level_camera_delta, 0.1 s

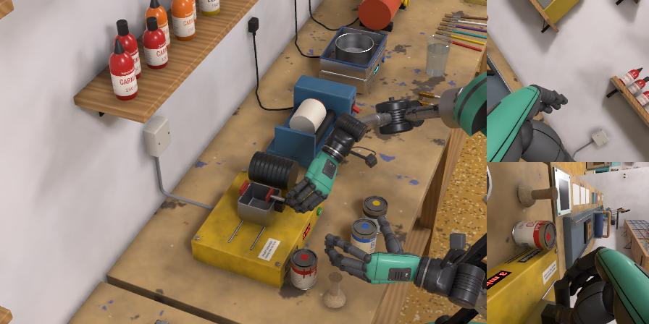R 89 1222 1287, -69 72 3, -5 -1 -100, 22, tips 15 26 124, 21 65 125, 4 60 126, -12 60 122, -27 62 109. L 181 1006 976, -45 0 89, 89 2 45, 96, tips 15 12 123, 21 -106 124, 4 -106 125, -13 -107 122, -28 -104 102. Camera 1373, -2 65 76, 100 4 0

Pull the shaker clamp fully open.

R501500499500500500495t500506498i500496499m500497499r500496500l500497500 L500500500
